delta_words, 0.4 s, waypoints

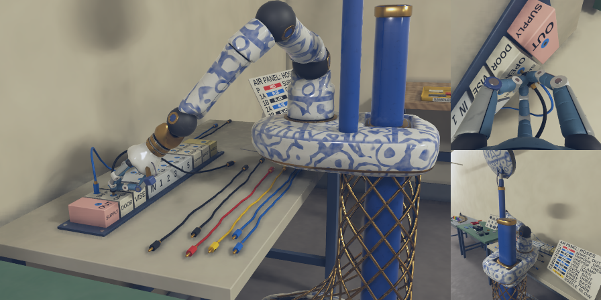R -294 448 1261, -72 68 13, -68 -73 7, 2, tips 0 -4 140, 11 3 144, -12 2 144. Base. Camera 530, -1 27 96, 100 3 0

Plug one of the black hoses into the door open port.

R left 1 down 6 tipright 2 open 18t500514490i470486475m530487475 B500500500
